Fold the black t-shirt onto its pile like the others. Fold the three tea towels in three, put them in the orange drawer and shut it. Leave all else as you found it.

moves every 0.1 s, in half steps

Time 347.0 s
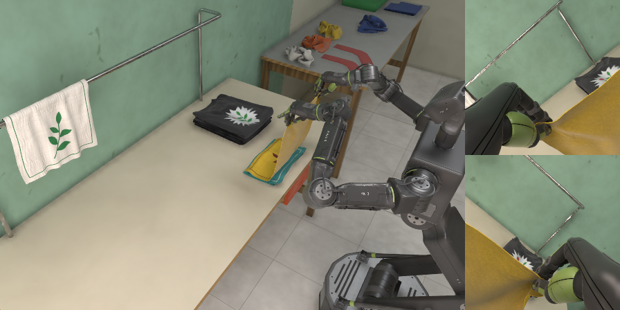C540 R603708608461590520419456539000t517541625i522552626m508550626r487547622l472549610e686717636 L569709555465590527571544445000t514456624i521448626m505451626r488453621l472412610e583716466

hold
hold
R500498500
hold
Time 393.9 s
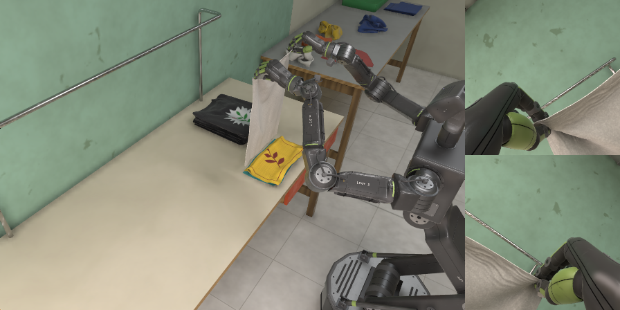C540 R571669629426556537450417525000t514543624i522548625m506550627r488547622l473561608e673712627 L538673576435556551544583465000t513458624i522452625m508449627r488453622l472451609e586712480

R532524482492500483500e508496506 L531526480489500485500
R539514475491500484500e514492509 L539514475489500488500
R542516475492500485500e514496509 L541518474489500488500
R539522478494500487500 L538522476491500487500
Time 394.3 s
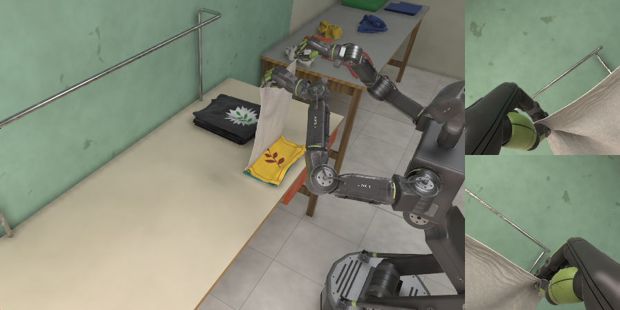C540 R579674624433567533440425529000t514543623i522549625m506550627r488547622l473561608e676711629 L545679571441566546552575459000t513458624i522452625m508449627r488453622l472451609e586712477

R533528480494500487500 L533528480491500487500
R531532480494500487500 L531530480491500490500e499498482
R531534480495500488500 L532534482492500491500
R533532480495500488500 L533532480493500490500
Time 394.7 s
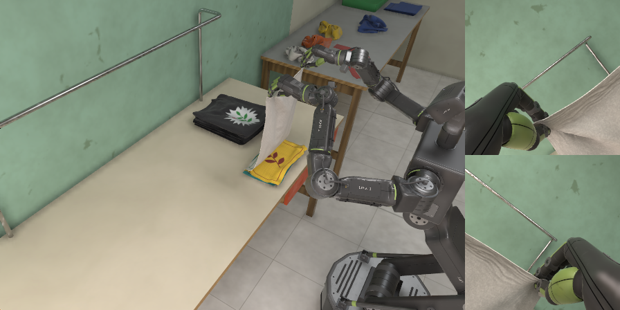C540 R586682620439574530434432533000t514543623i522549625m506550627r488547622l473561608e679713631 L552686566447573542558568455000t513458623i522452625m508448627r488453622l472451609e586713473

R533532480494500487500 L532534479492500488500
R533532480494500487500 L533532480491500490500
R531532480494500487500 L532532482491500490500
R531532480494500487500 L530532483491500487500
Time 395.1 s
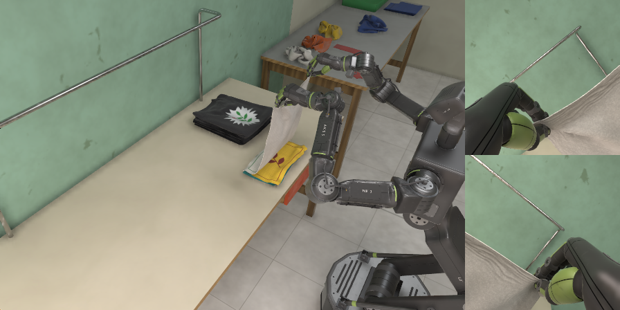C540 R593690615446580526428440535000t514543623i522549625m506550627r488547622l473561608e681716632 L559694562453580537563560451000t513458623i522451625m508448627r488453622l472451609e585714470

R531532480494500487500 L531534480491500487500
R532532482494500487500 L531534480489500488500
R532534482492500485500 L531534480489500488500
R529532482494500487500 L529530482491500490500
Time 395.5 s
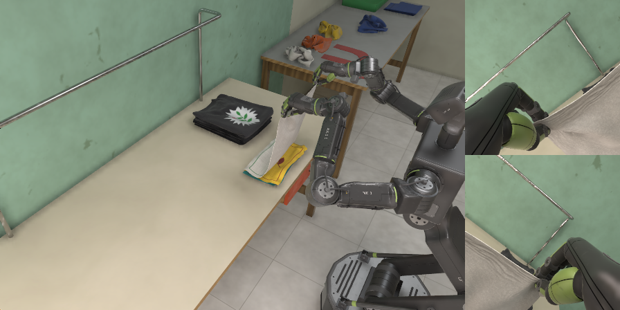C540 R600698611455587522422450538000t514543623i522549625m506550627r488547622l473561608e682718633 L566703558461586531568550447000t513457623i522451625m508448627r488453622l472451609e585716467

R523524484495500488500 L525524486492500491500
R517516489496500490500 L519518491495500491500
R510508493 L509510495
L503502497499500499500
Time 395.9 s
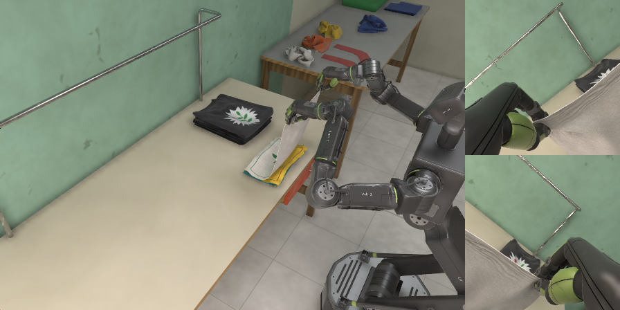C540 R603702609461590520419456540000t514543623i522549625m506550627r488547622l473561608e682719633 L570707555465590528571544445000t513457623i522451625m508448627r488453622l472451609e585717467

hold
hold
hold
hold
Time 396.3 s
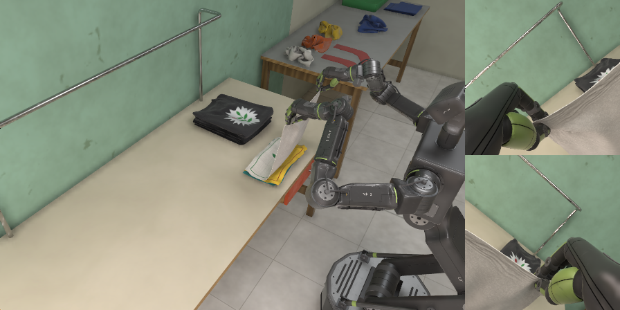C540 R603702609461590519419456540000t514543623i522549625m506550627r488547622l473561608e682719633 L570707555466590527571544445000t513457623i522451625m508448627r488453622l472451609e585717467

R503498500
hold
hold
hold
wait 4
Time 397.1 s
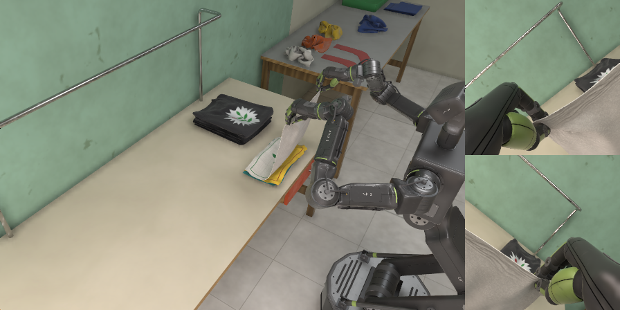C540 R603702609461590519419456540000t514543623i522549625m506550627r488547622l473561608e682719633 L570707555465590527571544445000t513457623i522451625m508448627r488453622l472451609e585717467

R510506496499500499500 L510506496499500499500
R513514496497500497500 L513514496497500497500
R495518507499500496500e506504503 L495518507497500497500
R474520519499500496500 L474520519496500496500
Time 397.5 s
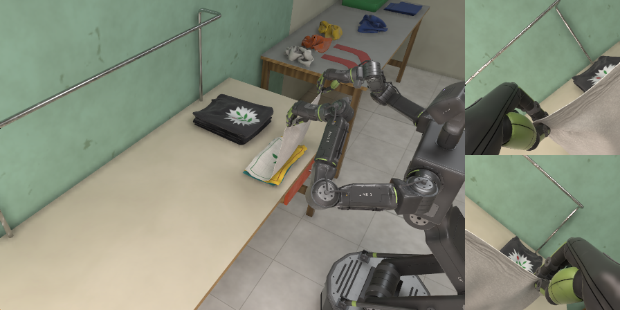C540 R604705609462591519418458540000t514543623i522549625m506550627r488547622l473561608e683720634 L570710556467591526571542444000t513457623i522451625m508448627r488453622l472451609e585718467

R465526524497500497500 L465528524m497514492
R465534521497500497500 L466532523499500499500
R469534520 L468532518499500499500
R472534517499500499500 L471534518
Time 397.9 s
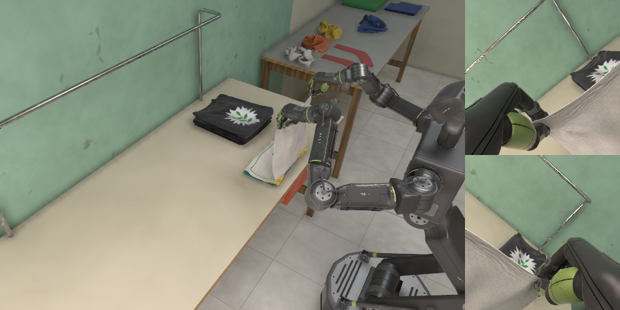C540 R596713614465592517418461541000t514544623i522549625m506550628r488547622l473561608e682724633 L562717561469592524572539443000t512457623i522451625m507448627r488453622l472451609e585721469

R471534518500500497500 L471534518499500499500
R469534520500500497500 L469534520499500496500e501514510
R469534520497500497500 L469534520499500496500e501510513
R469536520497500494500 L469536520496500496500e501512513
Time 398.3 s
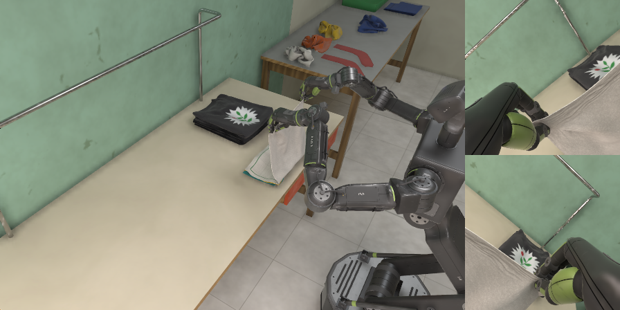C540 R589721618467593516416463541000t514544623i522549625m506550628r488547622l473561608e681727632 L555725565472593523573536443000t512457623i522451625m507448627r488453622l472451609e585725471

R471538518497500494500 L469536520496500496500e501512516
R471534518496500496500 L469534520496500496500
R471534518497500494500 L469534520496500496500
R469534520499500496500 L471534518497500497500
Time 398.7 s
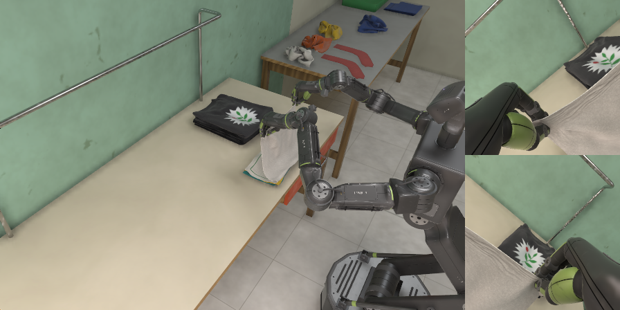C540 R582729623472595514415469542000t514544623i522549625m506550628r488547622l473561608e679730630 L548734570475595520575531441000t512457623i522451625m507448627r488453622l472451609e586727475

R469536520499500496500 L471536518497500497500
R471536518497500497500 L468534518497500497500
R471534518497500497500 L469534520497500497500
R471534518499500496500 L471534518497500497500
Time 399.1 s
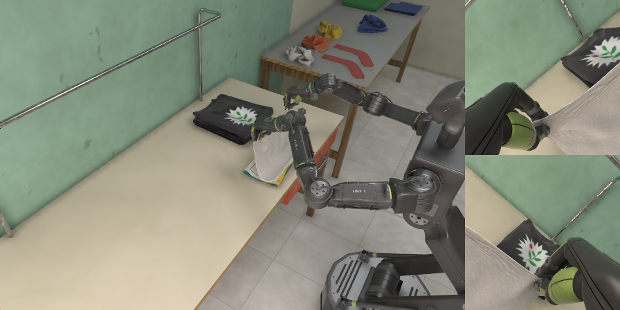C540 R575738627475596512414472542000t514544623i522549625m506550628r488547622l473561608e675732628 L541742574478596517575528441000t512457623i522451625m507448627r488453622l472451609e586729480

R469534520499500496500 L469534520497500497500
R471534518497500497500 L471534518497500497500
R477528516499502499500 L477528516
R485520511 L484520509499500499500
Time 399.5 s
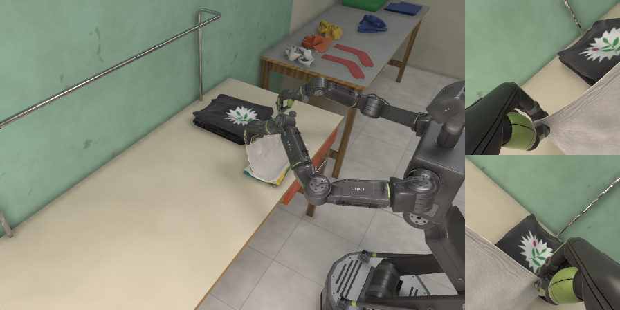C540 R568745632478597511413475543000t514544623i522549625m506550628r488547622l473561608e671733624 L535750578481597515576525440000t512457623i522451625m507448627r488453622l472451609e587731486

R496508504500500500500 L494508503
hold
R501496499500500500500
R501496499 L501496499
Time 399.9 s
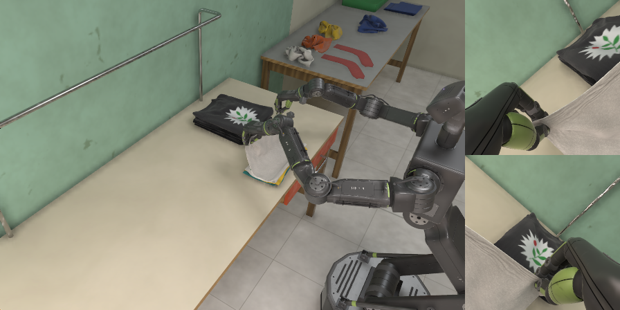C540 R567747632478597511413476543000t514544623i522549625m506550628r488547622l473561608e671733624 L534752579481597515576524440000t512457623i522451625m507448627r488453622l472451609e588731487

hold
hold
hold
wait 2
R500506500 L500506500
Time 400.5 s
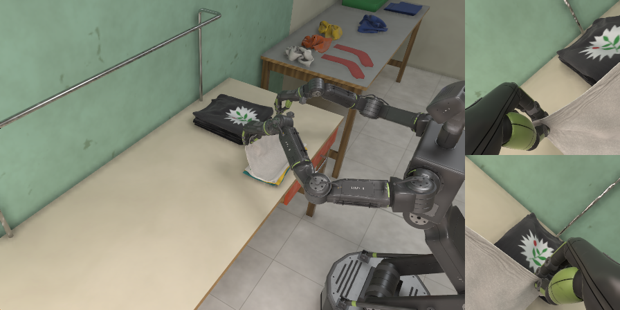C540 R567747632478597511413476543000t514544623i522549625m506550628r488547622l473561608e671733624 L533752579481597515576524440000t512457623i522451625m507448627r488453622l472451609e588731487

R500516500 L500516500501500501500
R510522493503500506500e518516511 L510524493505500506500
R525524486506500513500e536530521 L523524484509498510500
R535524482508500515500e543542520 L532524479509498513500
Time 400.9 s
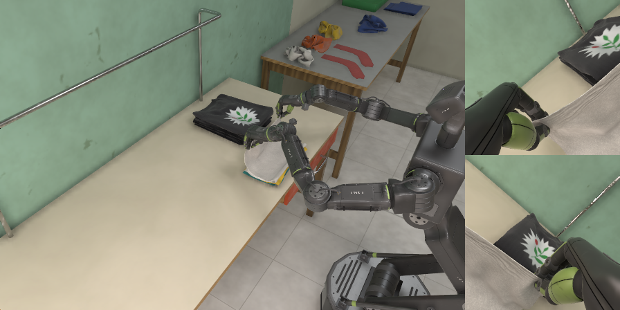C540 R569752630472595514414469542000t514544623i522549625m506550628r488547622l473561608e675737626 L536757577475595519575531442000t512457623i522451625m507448627r488453622l472451609e588736483

R538526479506500516500 L535524479509500513500
R533526480508500517500 L531526480512500513500e505530455
R531530480508500515500 L529528482512500513500e508530458
R531530480508500515500 L529528482509500513500
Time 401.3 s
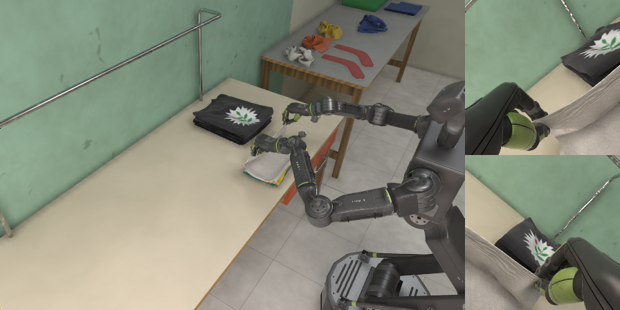C540 R576759626461590519419457540000t514544623i522549625m506550627r488547622l473561608e685747629 L542763573466590527571544445000t512457623i522451625m507448627r488453622l472451609e589743472

R532530482506500516500 L528528483509500513500
R533532480508500517500 L526526481511500515500
R533530480509500519500 L529526482512502516500
R533530480509500519500 L526524481513500518500
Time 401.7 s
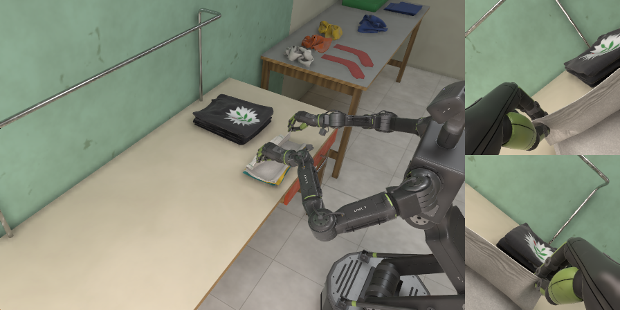C540 R583766622449583525426444536000t514544623i522549625m506550627r488547622l473561608e694756629 L548769570456583535565556449000t512457623i522451625m507448627r488453622l472451609e593752465

R532530482509500519500 L525526483513500518500
R531530480510500520500 L525524483515500519500
R531530480512502522500e543542485 L525524483515500519500
R533530480510502523500 L526524484515500519500
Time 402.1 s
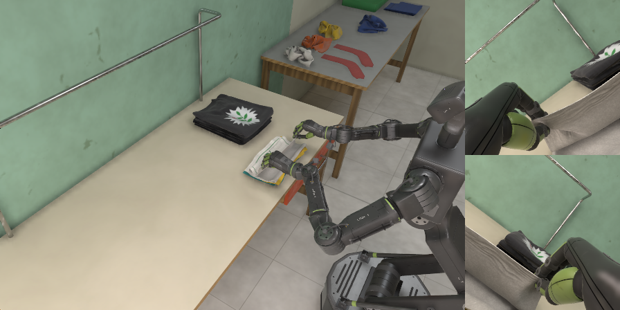C540 R589772618437571531436430532000t514544623i522549625m506550627r488547622l473561608e704766627 L553774566445571543556570456000t512457623i521451625m507448627r488453622l472451609e599761458

R532528482509500522500 L526522484515500519500
R526522484508500517500 L522516485512500516500
R519514488506500513500 L515512489509500510500
R510506493504500507500 L507504496505500506500
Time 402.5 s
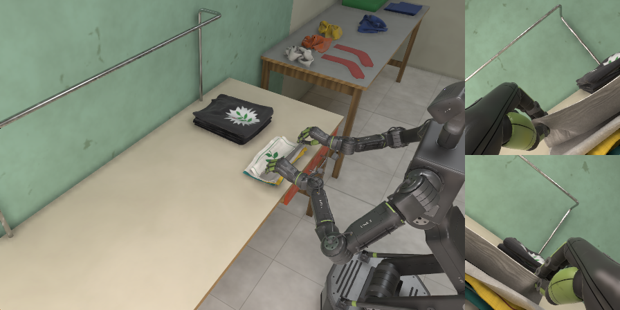C540 R594777615429562534445422528000t514543623i522549625m506550627r488547622l473561608e712773622 L557778564438562549549579462000t512457623i521451625m507448627r488453622l472451609e605769454

L503500497
L501498499
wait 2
Rt505527486i497484493m499491494r499503500l500501501 Lt507473486i498516492m498511494r499497500l500497500
R504496499501500501500t503507496i499500498m499504497r499508500l500505501 L503496497501500501500t504493496i499498500m498498498r500492500l499490501
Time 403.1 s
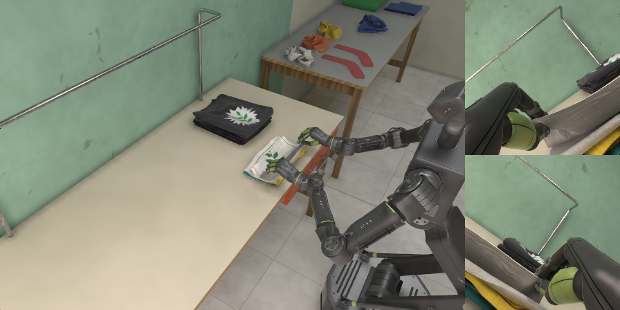C540 R594777615429562535445421527000t513543623i522549625m505550627r488548622l472562609e712774622 L557778564438561549548579462000t512457623i521451625m506448627r487452622l472450609e606770454

R506494497503500503500t502487500i501514500m499516498r500518500l500508501 L504494496503500503500t503513501i500485501m498488500r499483500l499484501
R507494499501500504500t502481501i500518501m500515499r500518500l500506500 L504494496503500503500t504518502i500481501m499485499r499480501l500483500
R504494499501500504500t503478502i498519499m500515499r501511500l500505500 L503494497501500504500t504521502i500481499m499485498r500487500l501489499
R504494499503500503500t500489501i498510500m500507500r500506500 L503494497501500504500t501511501i500490499m500492499r501494499l501493499
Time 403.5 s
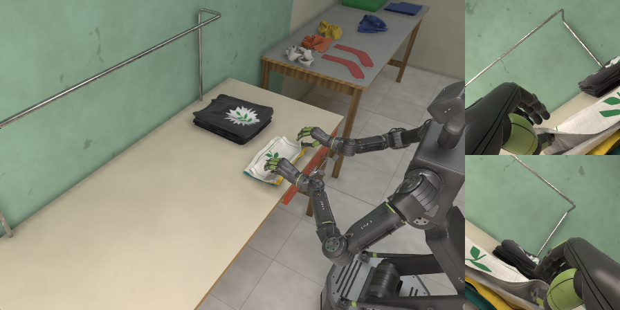C540 R595776615428559536447420526023t515528624i522566626m504566625r488566622l472569609e714774621 L557777564437559550546581463024t515472624i521434626m504434625r486433622l472432610e607770454

R504494499503500503500t500497500i499503499m500503500 L503496497503500503500t500503500i500498500m500498500e499498499
R504494499501500504500t500501500i500499500 L506496497
L504496499501500501500
L501496499
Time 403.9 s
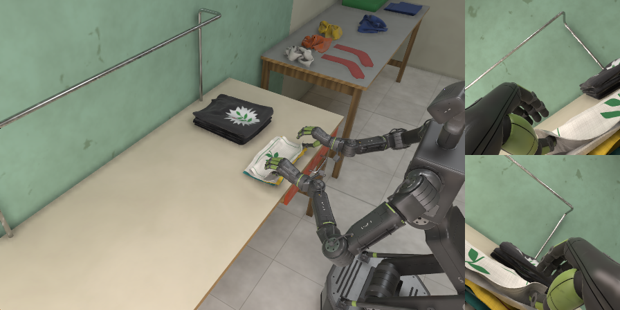C540 R595775615427557536449418525029t515524624i521569625m504569625r487569622l472571610e714775621 L558776563436557551545582465029t515475624i521431626m504431625r488432621l472429609e607770453

hold
hold
R507498496 L509498495
R515498492 L516498488501500501500
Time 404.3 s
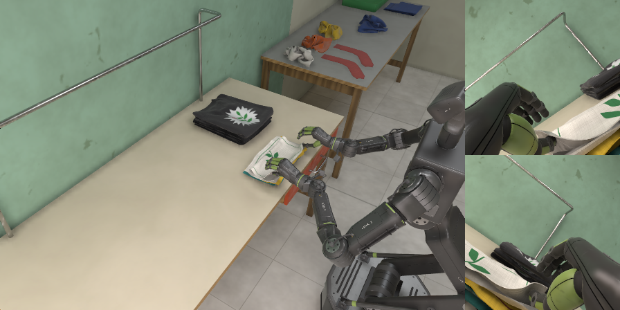C540 R596775615427557536449418526029t515525624i521568625m504569625r487569622l472571609e715775621 L559776563436557551545582465029t515475624i521432626m504432625r488432621l472429609e607770453

R523496490501500501500 L525496483
R527496489 L531498480501500501500
R529496487501500501500 L532496479
R528496486e520498504 L532496479501500501500
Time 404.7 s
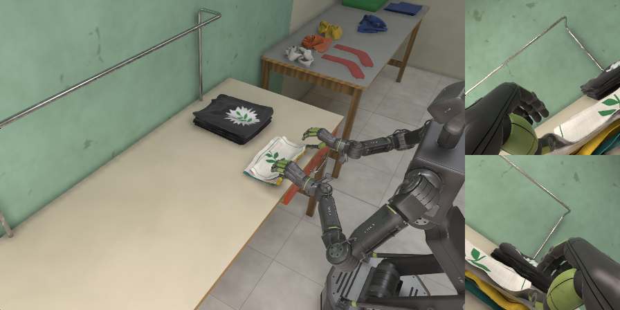C540 R601775612426556537449417525029t515525624i521568625m504569625r487569622l472571609e719775621 L565776558435556551544583466029t515475624i521432626m504432625r488432621l472429609e609771448

R528492486501500504500e518496505 L532494479
R528490486e518498502 L532490479501500501500
R525484486 L529484482
R520476490501500501500 L525476486501500501500
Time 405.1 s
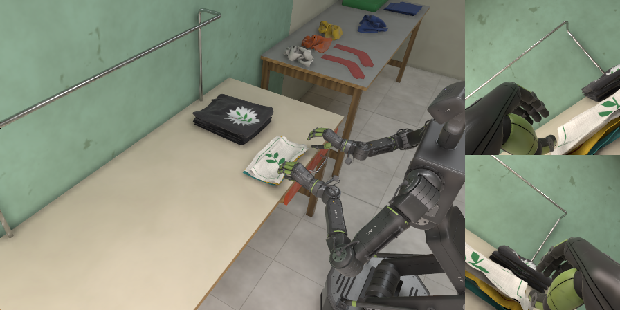C540 R607772609425555537451416524029t515525624i521568625m504569625r487569622l472571609e723775622 L571773554434555552543584466029t515475624i521432626m504432625r488432621l472429609e611771444

R513470494 L516468491e493488493
R506464497 L509464495e487484498
R501460499 L504462499e486486502
R501462499 L503462500
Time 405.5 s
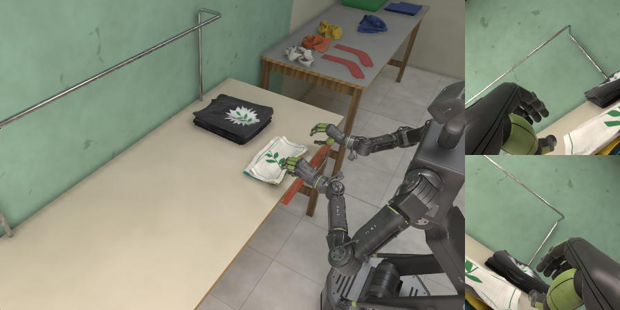C540 R608765609425554537451416524029t515525624i521568625m504569625r487569622l472571609e722773623 L573766553434555552543584467029t515475624i521432626m504432625r488432621l472429609e609769443

R501468499 L503466500
R501476499 L503476500
R501488499 L503486500
L501494499
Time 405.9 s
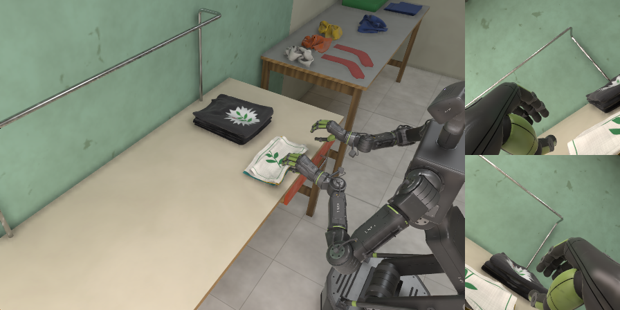C540 R608761609425554537451416524029t515525624i521568625m504569625r487569622l472571609e721772625 L573762553434555552543584467029t515475624i521432626m504432625r488432621l472429609e608767444

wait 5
L500498500
hold
hold
hold
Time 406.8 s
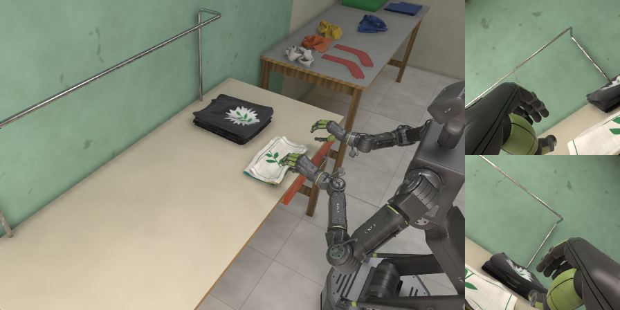C540 R608761609425554537451416524029t515525624i521568625m504569625r487569622l472571609e721772625 L573762553434555552543584467029t515475624i521432626m504432625r488432621l472429609e608767444

L501498499 B496498500
B485494499
B471487499
R511492498 L513492496500500503500 B459482499
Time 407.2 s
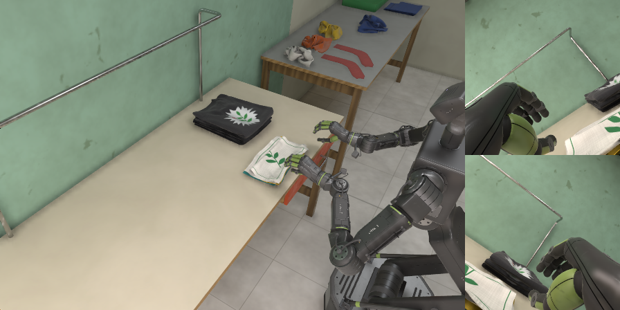C540 R613762608425555537451416524029t515525624i521568625m504569625r487569622l472571609e728772624 L578763553435555552544583467029t515475624i521432626m504432625r488432621l472429609e615767443

B453479499
L504496502 B452479498
B460482499
B471487499
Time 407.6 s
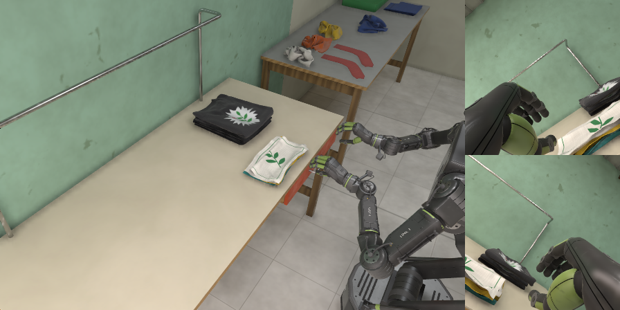C540 R638760605425554538452416524029t515525624i521568625m504569625r487569622l472571609e750772620 L603761550434554552542584466029t515475624i521432626m504432625r488432621l472429609e636767440

B486494500
hold
hold
hold
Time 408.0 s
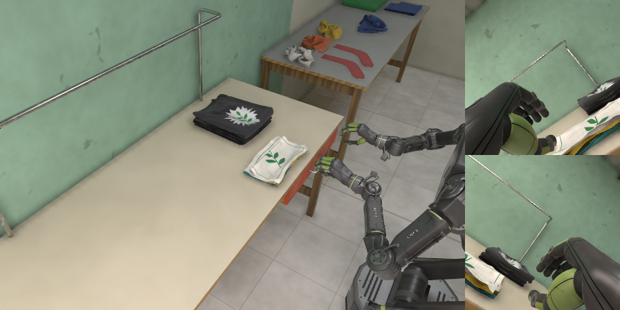C540 R640761604425554537451416524029t515525624i521568625m504569625r487569622l472571609e753772620 L605762549434554552543584466029t515475624i521432626m504432625r488432621l472429609e640767440

hold
hold
hold
hold
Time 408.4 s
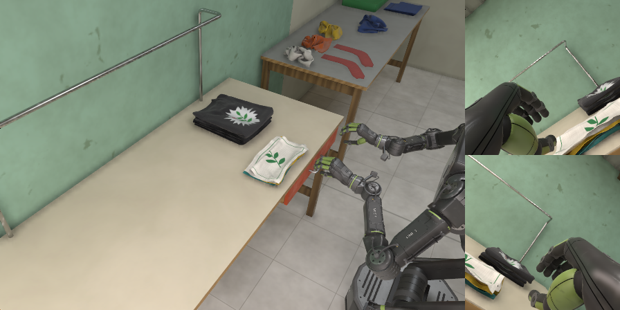C540 R641761604425554538451416524029t515525624i521568625m504569625r487569622l472571609e754772620 L606762549434554552542584466029t515475624i521432626m504432625r488432621l472429609e640767440

hold
hold
R501514499499500499500t500497500i500504500m500503500r500504500l500504500
R501532499497502494500t500495500i500506500m500505500r500506500l500506500
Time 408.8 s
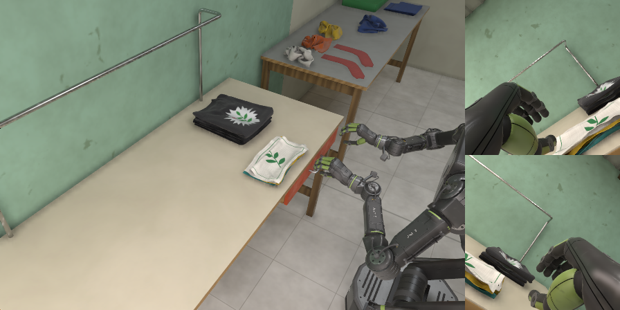C540 R641762604425555537451416525030t515524624i521569625m504569625r487569622l472571610e754772619 L605762549434554552543584466029t515475624i521432626m504432625r488432621l472429609e640767440

R499550499495504491500m500505500
R496564498495506488500
R496570498495506488500e495518483
R494570497492508488500e492516483
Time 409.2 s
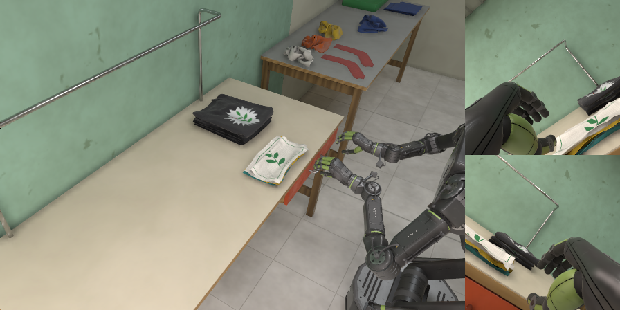C540 R640776604431562538446422530039t515520624i521574625m504574625r487575622l472576610e754776616 L605762549434554552543584466029t515475624i521432626m504432625r488432621l472429609e640767440

R493570498492508488500
R492570500494508487500
R487572504495506491500
R483566505497502494500
